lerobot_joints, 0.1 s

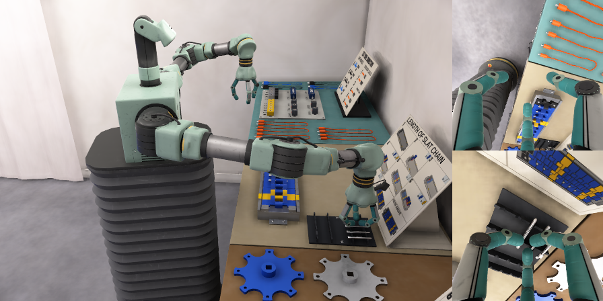R joints 86 26 -104 53 -110 90 -78, 639 -258 30, 0 0 -100, -22 -98 0, 15, tips 0 -15 132, 11 6 132, -16 9 132. L joints 111 79 -98 108 -127 126 19, 388 464 213, 0 0 -100, 83 56 0, 72, tips 0 44 146, 38 -22 147, -38 -22 146. Torso joints 396. Base. Camera 173 -1205 807, 6 89 -45, 100 -9 -4
{"right_j1.pos": 86.3, "right_j2.pos": 26.4, "right_j3.pos": -104.0, "right_j4.pos": 53.3, "right_j5.pos": -109.8, "right_j6.pos": 89.8, "right_j7.pos": -77.5, "right_grip.pos": 10, "right_thumb_x.pos": 0.0, "right_thumb_y.pos": -15.4, "right_thumb_z.pos": 131.6, "right_index_x.pos": 10.9, "right_index_y.pos": 6.1, "right_index_z.pos": 131.7, "right_middle_x.pos": -15.8, "right_middle_y.pos": 9.1, "right_middle_z.pos": 131.8, "left_j1.pos": 110.9, "left_j2.pos": 79.4, "left_j3.pos": -97.7, "left_j4.pos": 108.3, "left_j5.pos": -126.8, "left_j6.pos": 126.0, "left_j7.pos": 19.2, "left_grip.pos": 51, "left_thumb_x.pos": 0.0, "left_thumb_y.pos": 43.9, "left_thumb_z.pos": 146.1, "left_index_x.pos": 38.5, "left_index_y.pos": -22.4, "left_index_z.pos": 146.8, "left_middle_x.pos": -37.8, "left_middle_y.pos": -21.9, "left_middle_z.pos": 146.2, "t1.pos": 396.4, "forward.pos": 0.0, "left.pos": 0.0, "turn_left.pos": 0.0}

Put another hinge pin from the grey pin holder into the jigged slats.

{"right_j1.pos": 86.1, "right_j2.pos": 26.4, "right_j3.pos": -104.0, "right_j4.pos": 53.5, "right_j5.pos": -109.9, "right_j6.pos": 89.5, "right_j7.pos": -77.2, "right_grip.pos": 7, "right_thumb_x.pos": 0.0, "right_thumb_y.pos": -13.4, "right_thumb_z.pos": 130.6, "right_index_x.pos": 7.9, "right_index_y.pos": 5.1, "right_index_z.pos": 129.7, "right_middle_x.pos": -10.8, "right_middle_y.pos": 6.1, "right_middle_z.pos": 129.8, "left_j1.pos": 110.9, "left_j2.pos": 79.4, "left_j3.pos": -97.7, "left_j4.pos": 108.3, "left_j5.pos": -126.7, "left_j6.pos": 126.0, "left_j7.pos": 19.2, "left_grip.pos": 51, "left_thumb_x.pos": 0.0, "left_thumb_y.pos": 44.1, "left_thumb_z.pos": 146.2, "left_index_x.pos": 38.2, "left_index_y.pos": -22.4, "left_index_z.pos": 146.8, "left_middle_x.pos": -37.3, "left_middle_y.pos": -21.6, "left_middle_z.pos": 146.2, "t1.pos": 396.4, "forward.pos": 0.1, "left.pos": 0.0, "turn_left.pos": 0.0}
